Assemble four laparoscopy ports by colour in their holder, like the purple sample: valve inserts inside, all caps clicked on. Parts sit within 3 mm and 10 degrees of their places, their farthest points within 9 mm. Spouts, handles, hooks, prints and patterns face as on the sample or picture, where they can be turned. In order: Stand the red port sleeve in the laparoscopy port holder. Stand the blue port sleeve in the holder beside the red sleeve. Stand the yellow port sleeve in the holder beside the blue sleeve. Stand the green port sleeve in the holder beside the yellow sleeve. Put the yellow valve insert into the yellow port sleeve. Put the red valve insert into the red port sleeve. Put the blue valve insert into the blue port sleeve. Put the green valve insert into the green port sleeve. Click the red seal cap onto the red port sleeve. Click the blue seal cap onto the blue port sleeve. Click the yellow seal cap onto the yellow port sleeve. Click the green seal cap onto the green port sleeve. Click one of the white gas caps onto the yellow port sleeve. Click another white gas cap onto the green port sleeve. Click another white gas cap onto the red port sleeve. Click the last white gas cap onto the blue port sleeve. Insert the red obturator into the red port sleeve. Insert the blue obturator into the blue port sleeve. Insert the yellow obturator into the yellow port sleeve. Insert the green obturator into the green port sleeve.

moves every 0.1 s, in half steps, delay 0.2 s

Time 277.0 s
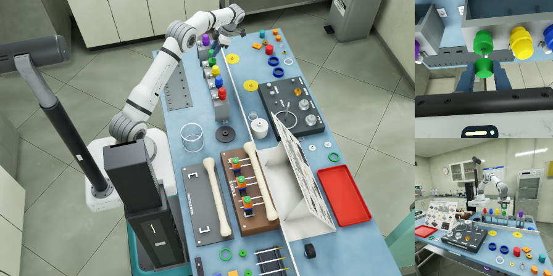C555 R493820590454588491520501402030e467737526

R497526499
hold
hold
R500506500
R500502500
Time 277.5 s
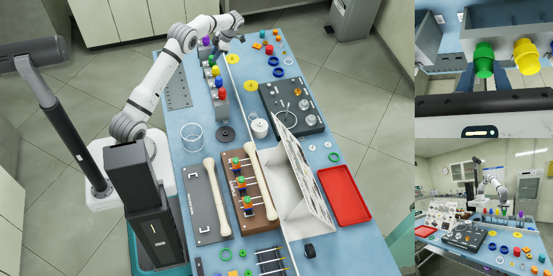C555 R493825590454588492520501402030e468738527

hold
R500500500500500500512
hold
R500502500
hold
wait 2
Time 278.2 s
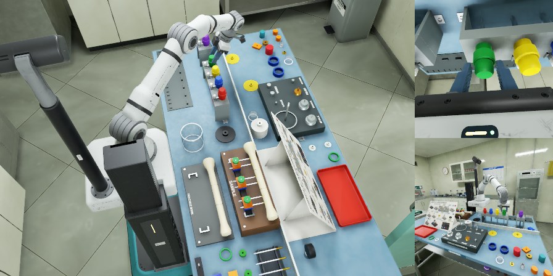C555 R492826590454588491520501402042e468739527

R504484500
R510466502
R520442504
R530426505
R534422505
R532430506
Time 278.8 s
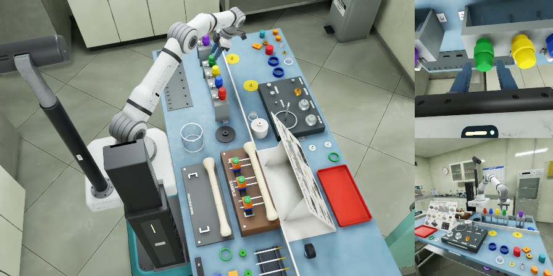C555 R494819590454588491520501402042e468737526

R522450505
R513468503
R507486501
hold
hold
